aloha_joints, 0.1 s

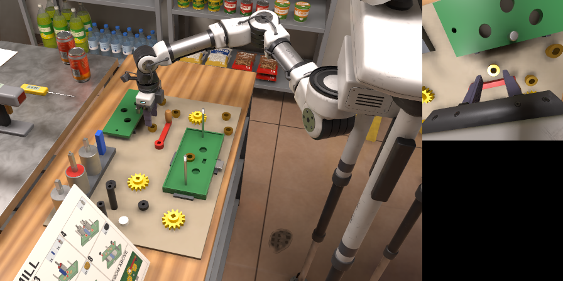R joints 60 101 -101 93 -80 78 31, 768 -140 68, 0 0 -100, 0 -100 0, 44. Torso joints 675. Base. Camera 372 836 938, 14 -72 -68, -98 -22 3
[1.055, 1.759, -1.762, 1.630, -1.394, 1.368, 0.543, 0.40, 0.675, 0.000, 0.000, 0.000]

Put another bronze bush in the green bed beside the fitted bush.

[1.051, 1.732, -1.790, 1.624, -1.421, 1.343, 0.543, 0.40, 0.675, 0.000, 0.000, 0.000]
